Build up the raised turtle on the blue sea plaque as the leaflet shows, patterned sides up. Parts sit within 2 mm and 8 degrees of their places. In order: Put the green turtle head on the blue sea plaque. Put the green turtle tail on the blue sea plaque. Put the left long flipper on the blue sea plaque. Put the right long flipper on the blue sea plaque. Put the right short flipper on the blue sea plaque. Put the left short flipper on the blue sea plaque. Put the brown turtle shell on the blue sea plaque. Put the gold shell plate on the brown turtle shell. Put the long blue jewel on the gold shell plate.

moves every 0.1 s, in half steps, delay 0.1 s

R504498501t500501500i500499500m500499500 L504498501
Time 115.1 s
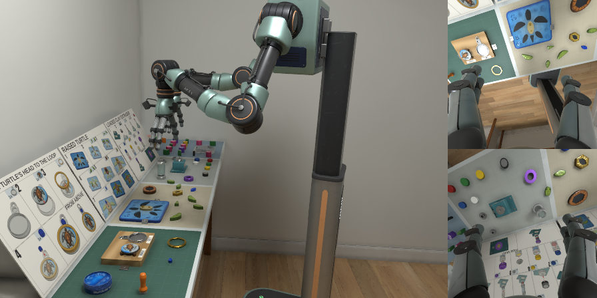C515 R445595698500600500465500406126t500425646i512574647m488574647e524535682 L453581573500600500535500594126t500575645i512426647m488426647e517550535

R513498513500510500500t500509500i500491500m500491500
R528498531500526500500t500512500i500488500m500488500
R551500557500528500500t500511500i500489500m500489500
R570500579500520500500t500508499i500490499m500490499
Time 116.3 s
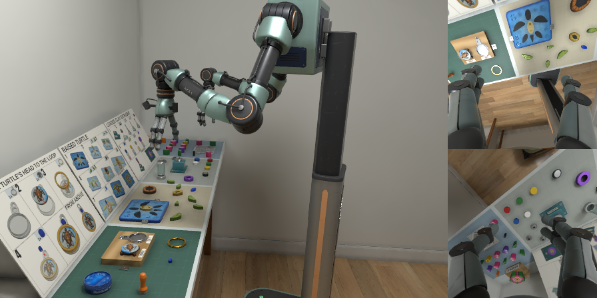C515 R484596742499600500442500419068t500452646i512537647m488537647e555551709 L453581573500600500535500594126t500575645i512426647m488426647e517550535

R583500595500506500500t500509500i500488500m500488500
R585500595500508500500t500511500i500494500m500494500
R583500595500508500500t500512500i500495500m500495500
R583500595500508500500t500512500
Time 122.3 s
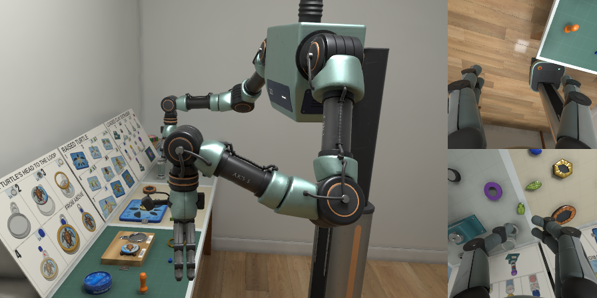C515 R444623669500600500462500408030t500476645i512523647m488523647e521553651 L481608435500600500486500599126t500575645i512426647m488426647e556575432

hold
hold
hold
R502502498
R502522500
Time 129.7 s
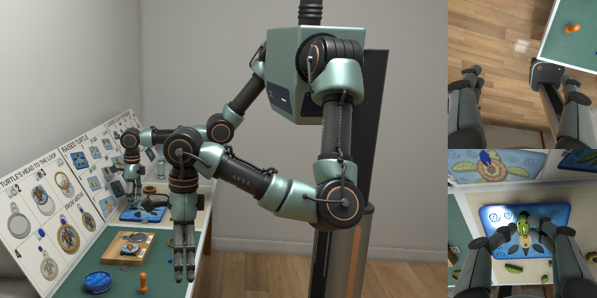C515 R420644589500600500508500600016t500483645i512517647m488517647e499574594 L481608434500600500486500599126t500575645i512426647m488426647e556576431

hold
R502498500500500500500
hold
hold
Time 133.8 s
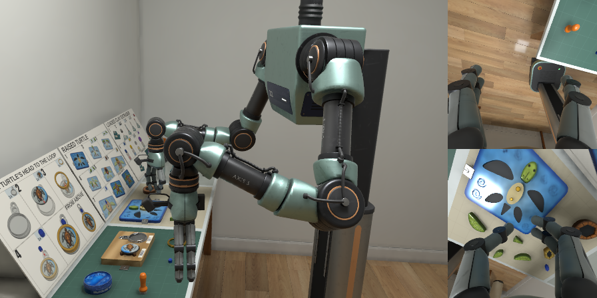C515 R442635600499600500435500576028t500477645i512522647m488522646e519582608 L481608434500600500486500599126t500575645i512426647m488426647e556576431

R576510536500426500500
R563516529500438500500
R545524520500452498500
R522526511500468500500
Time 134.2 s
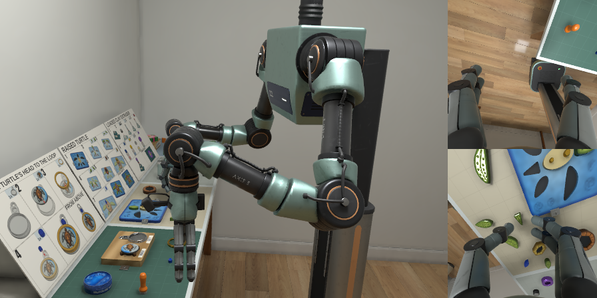C515 R457638607500600500406500534028t500477645i512522647m488522646e535582620 L481608434500600500486500599126t500575645i512426647m488426647e556576431

R509520506500484500500
R504510501
hold
hold
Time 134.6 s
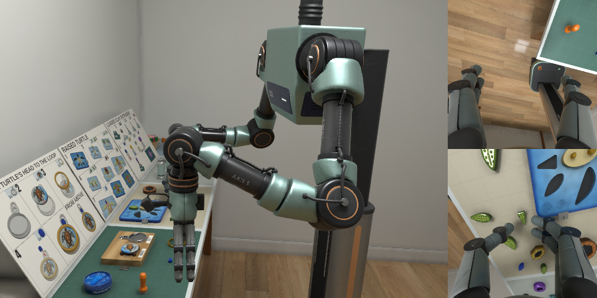C515 R459642608500600500403500524028t500477645i512522647m488522646e538582621 L481608434500600500486500599126t500575645i512426647m488426647e556576431

hold
R500512500i500499500m500499500
R500526498t500504499i500496499m500497499
R500532498t500501500i500499500m500499500
R502532498500502500500t500504499i500497499m500497499
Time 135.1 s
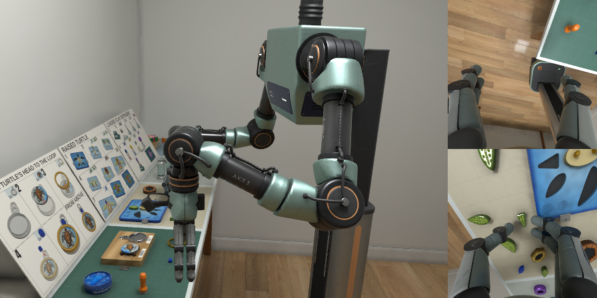C515 R459644608500600500403500524027t500478645i512521646m488521646e537582619 L481608434500600500486500599126t500575645i512426647m488426647e556576431

R502522500t500501501i500499501m500498501
R502512502500500500500t500501500i500498500m500499500
R502504500t500500501
hold
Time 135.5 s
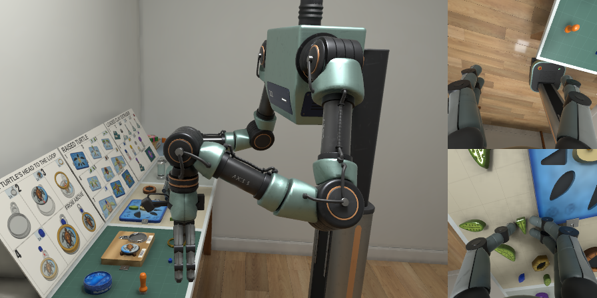C515 R459650607500600500403500525022t500480645i512519647m488519646e537583617 L481608434500600500486500599126t500575645i512426647m488426647e556576431

hold
hold
Rt500505500i500496500m500496500
hold
Rt500505500i500496501
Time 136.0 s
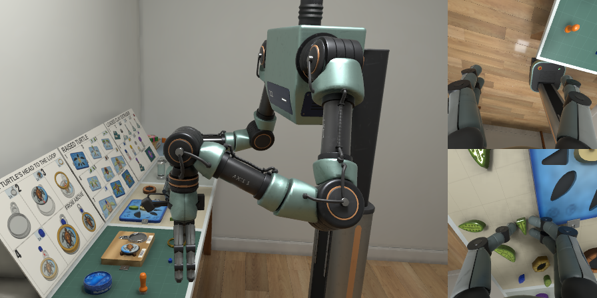C515 R459650607500600500403500525016t500484646i512516646m488517646e537583617 L481608434500600500486500599126t500575645i512426647m488426647e556576431

Rt500505500i500496500m500496500
Rt500505500i500495500m500496501
Rt500501500i500499500
Rt500503499i500498499m500499500
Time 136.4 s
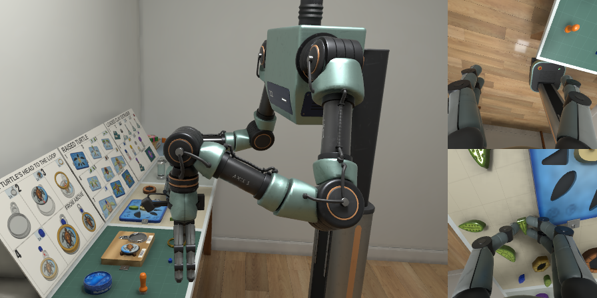C515 R459650607500600500403500525011t500487646i512514647m488514647e537583617 L481608434500600500486500599126t500575645i512426647m488426647e556576431

Rt500506497i500495498m500497498
Rt500510496i500492497m500495497
Rt500510496
R502492500i500491497m500494498
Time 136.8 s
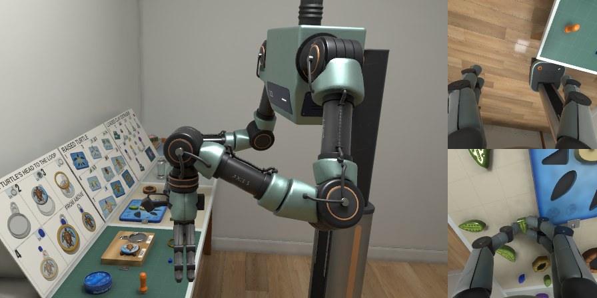C515 R459650607500600500403500525009t500488645i512514647m488513646e537583617 L481608434500600500486500599126t500575645i512426647m488426647e556576431

R502482500
R500462498500508500500
R495438495500524500500
R487434485500550500500
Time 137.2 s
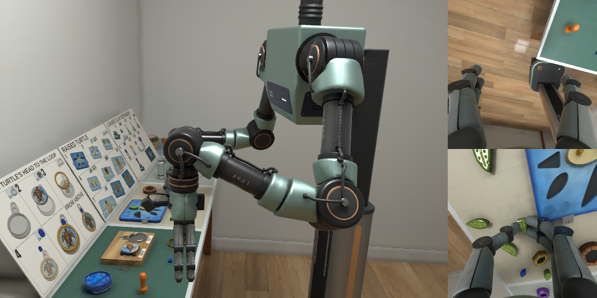C515 R459644607500600500404500529008t500488645i512514647m488513646e537583618 L481608434500600500486500599126t500575645i512426647m488426647e556576431

R476448470500576500500
R467470458500590500500
R462484452500598500500
R462496452500598500500
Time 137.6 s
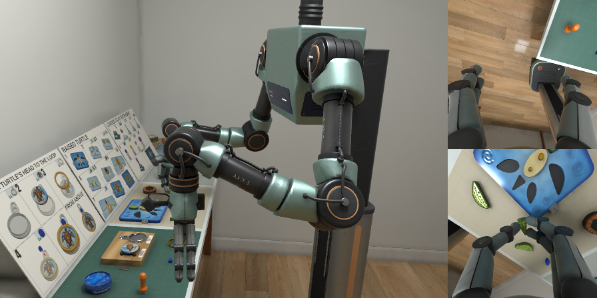C515 R451635599500600500444500583008t500488645i512514647m488513646e530584611 L481608434500600500486500599126t500575645i512426647m488426647e556576431

R462508452502598500500
R467518458502592500500
R476526468500582502500
R486532480500566502500
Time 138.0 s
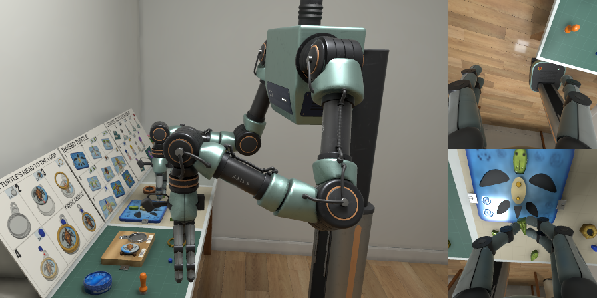C515 R444638590501600500501500600008t500488645i512514647m488513646e523584601 L481608434500600500486500599126t500575645i512426647m488426647e556576431

R494536492500544502500
R498528500500524502500
R502516500
hold
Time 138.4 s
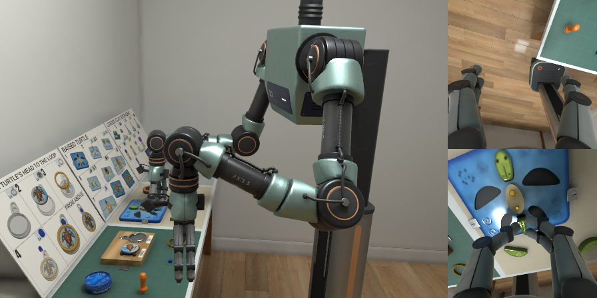C515 R443645588500600500530500595008t500488645i512514647m488513646e522584598 L481608434500600500486500599126t500575645i512426647m488426647e556576431

R502500500
hold
hold
R500502500500494500500
R500506500500490500500
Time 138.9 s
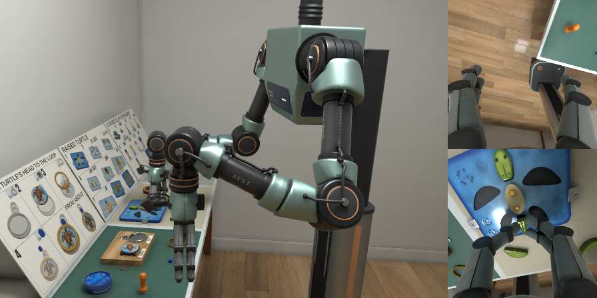C515 R443645588500600500528500596008t500488645i512514647m488513646e522584598 L481608434500600500486500599126t500575645i512426647m488426647e556576431

R500506500500492500500
R500506500
R502506500
R504506501
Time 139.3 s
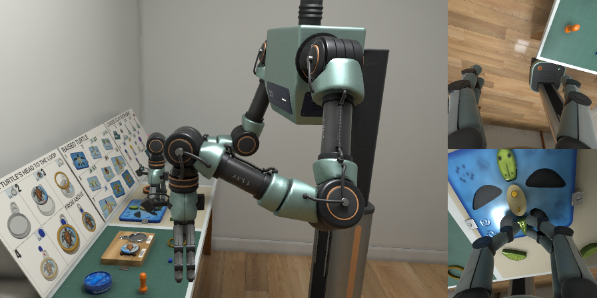C515 R442647588500600500525500597008t500488645i512514647m488513646e521584597 L481608434500600500486500599126t500575645i512426647m488426647e556576431

R504506501
R502504500
hold
hold
Rt500504498i500496498m500497499
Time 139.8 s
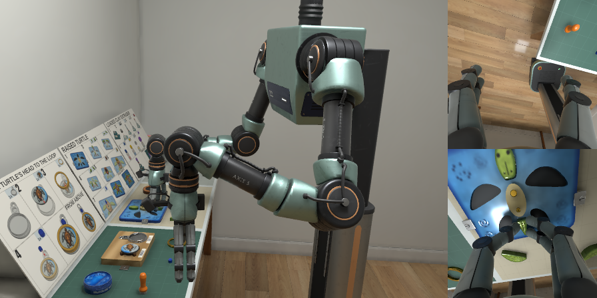C515 R443648588500600500525500597008t500488645i512514647m488513646e522584597 L481608434500600500486500599126t500575645i512426647m488426647e556576431

Rt500499500i500499500m500499500
Rt500498500i500502500m500502500
Rt500497500i500503500m500503500
Rt500497500i500504500m500504500
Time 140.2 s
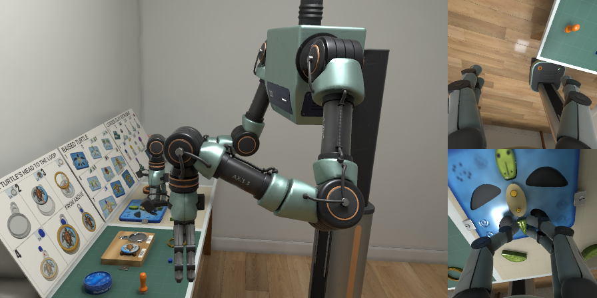C515 R443648588500600500525500597012t500486645i512515647m488515646e521584597 L481608434500600500486500599126t500575645i512426647m488426647e556576431

Rt500491500i500508500m500508500
Rt500488500i500510500
Rt500488500i500510500
Ri500508500
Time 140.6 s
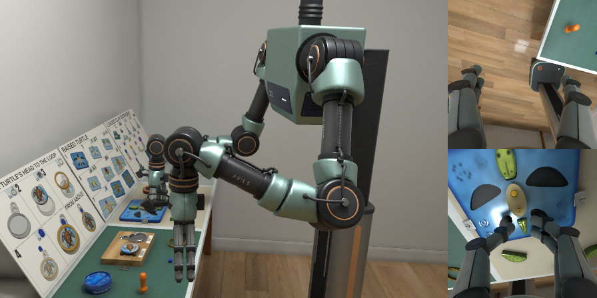C515 R442648588500600500525500597030t500475645i512523646m488522646e521584597 L481608434500600500486500599126t500575645i512426647m488426647e556576431

Rt500499500
R502492502t500503500i500499500
R502482500i500496500m500502501
R505464505500492500500
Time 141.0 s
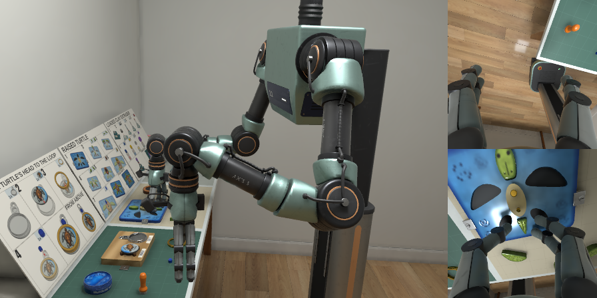C515 R442647588500600500525500597032t500475645i512526646m488522646e522584597 L481608434500600500486500599126t500575645i512426647m488426647e556576431

R513444515500476498500i500497500m500501500
R522442528500452500500
R534460539500426500500
R541478546500410498500
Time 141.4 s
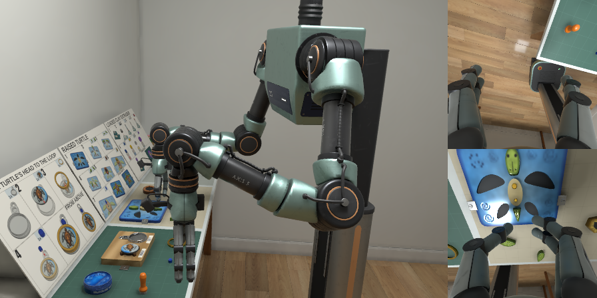C515 R446637592500600500499500600031t500476645i512523646m488523647e524584601 L481608434500600500486500599126t500575645i512426647m488426647e556576431

R542488549498404498500
R542494549498404500500
R542498549500406500500
R542498549500406498500
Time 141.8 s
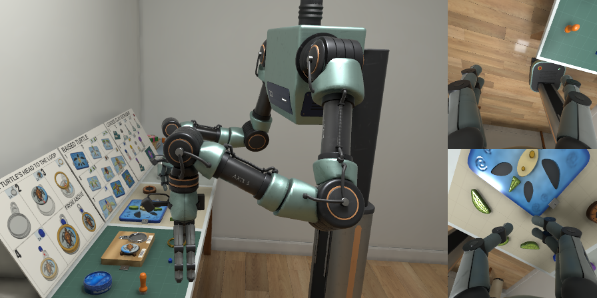C515 R456635604500600500427500569030t500476645i512523646m488523646e534583618 L481608434500600500486500599126t500575645i512426647m488426647e556576431

R542498549500406498500
R540502548498406500500
R542506549498404500500
R539506544500412500500
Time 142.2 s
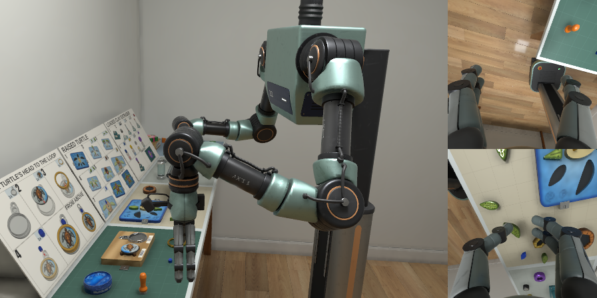C515 R465635614500600500400500505030t500476645i512523646m488523646e542576632 L481608434500600500486500599126t500575645i512426647m488426647e556576431

R536510539500420500500
R528516529500436500500
R520526521500456500500
R510524510500476500500
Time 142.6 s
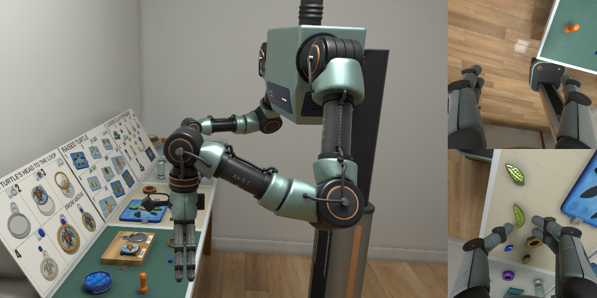C515 R471638620500600500408500460030t500476645i512523646m488523646e547571640 L481608434500600500486500599126t500575645i512426647m488426647e556576431

R505514503
R502506500500498500500
hold
hold
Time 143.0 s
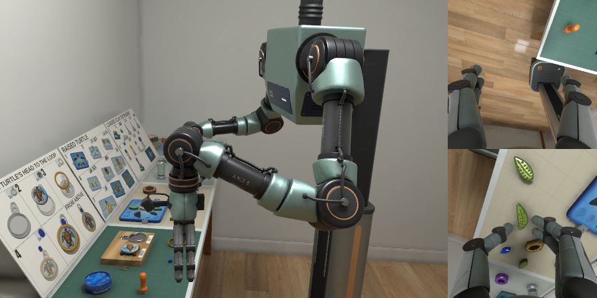C515 R471642621500600500411500454030t500476645i512523646m488523646e548571639 L481608434500600500486500599126t500575645i512426647m488426647e556576432

hold
R502512500
R502526500
R502532498
R502532498
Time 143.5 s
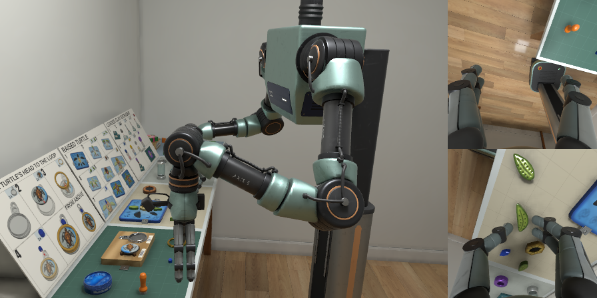C515 R471645621500600500411500454030t500476645i512523646m488523646e548573638 L481608434500600500486500599126t500575645i512426647m488426647e556576431

R502522500
R502512500
hold
hold
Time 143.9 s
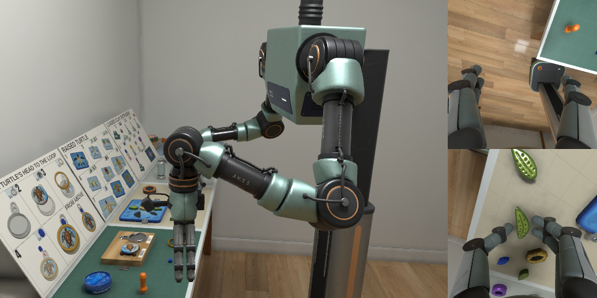C515 R472650621500600500411500454030t500476645i512523646m488523646e548575634 L481608434500600500486500599126t500575645i512426647m488426647e556576431

hold
Rt500504500i500495500m500495500
hold
Rt500504500
Rt500504500i500495500m500495500
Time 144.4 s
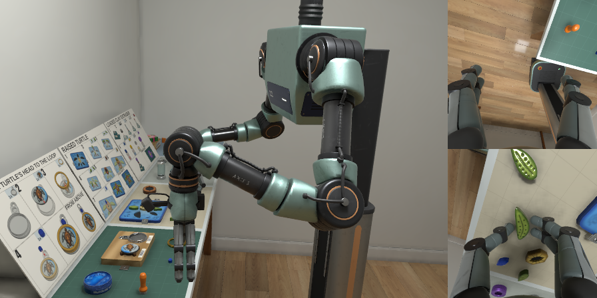C515 R472650621500600500411500454025t500479645i512520646m488520646e548575634 L481608434500600500486500599126t500575645i512426647m488426647e556576431

Rt500504500i500495500m500495500
Rt500504500i500495500m500495500
Rt500501500i500499500m500499500
Rt500504498i500497498m500497498
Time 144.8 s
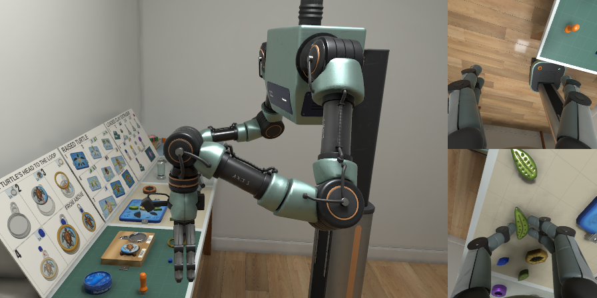C515 R472650621500600500411500454018t500481646i512516647m488516647e548575634 L481608434500600500486500599126t500575645i512426647m488426647e556576431

Rt500508497i500495498m500495498
Rt500509496i500494497m500494497
R502492500t500509497i500494498m500494498
R502482500m500493498
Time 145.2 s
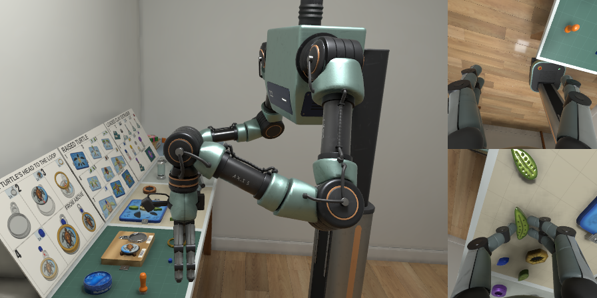C515 R472650621500600500411500454016t500482645i512516646m488516646e548575634 L481608434500600500486500599126t500575645i512426647m488426647e556576431

R498462498500506500500
R492440490500516500500
R472434471500518500500
R444448446500514500500
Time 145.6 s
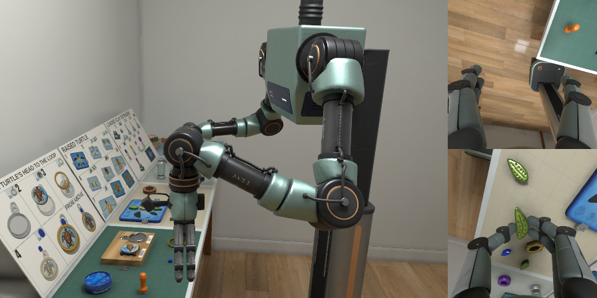C515 R469639618500600500408500462016t500482645i512516646m488516646e546573637 L481608435500600500486500599126t500575645i512426647m488426647e556576431

R425468426500510500500
R419484416500506500500
R415492413500506500500
R417496414500506500500
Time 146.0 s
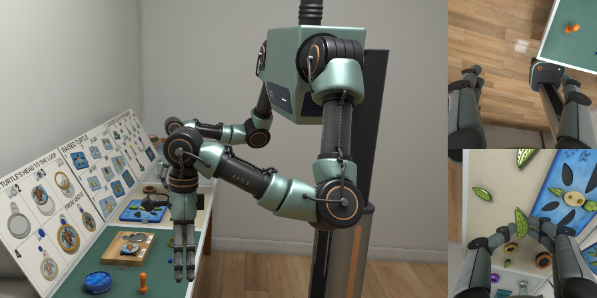C515 R453635603500600500406500467016t500482645i512516646m488516646e534582620 L481608434500600500486500599126t500575645i512426647m488426647e556576432

R420500418502506500500
R419504416502506500500
R425514424500506502500
R438528437500506502500
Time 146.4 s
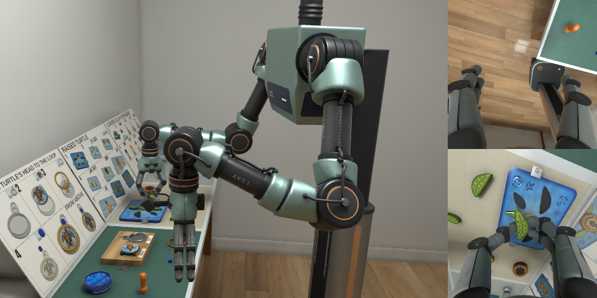C515 R433636584501600500404501472016t500482645i512516646m488516646e512581593 L481608434500600500486500599126t500575645i512426647m488426647e556576431

R456538457500508502500
R480538479500512502500
R497528497500512502500
R502516500
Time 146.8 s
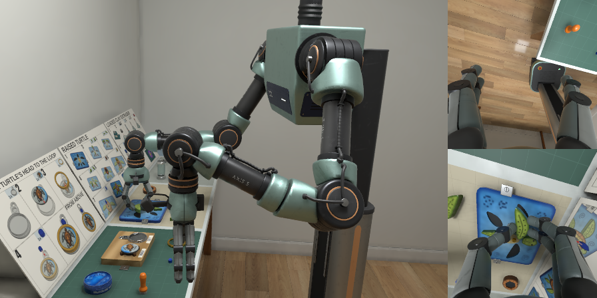C515 R427644578501600500402501479016t500482645i512516646m488516646e505578588 L481608434500600500486500599126t500575645i512426647m488426647e556576431

hold
R502500500
hold
hold
hold
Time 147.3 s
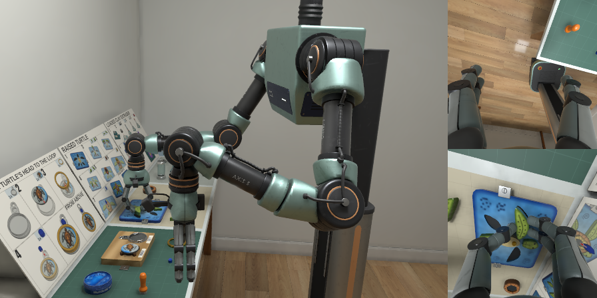C515 R427645577500600500402500480016t500482645i512516646m488516646e505578587 L481608434500600500486500599126t500575645i512426647m488426647e556576431

R502500502
R500504502
R500506502
R500506502
R502506502
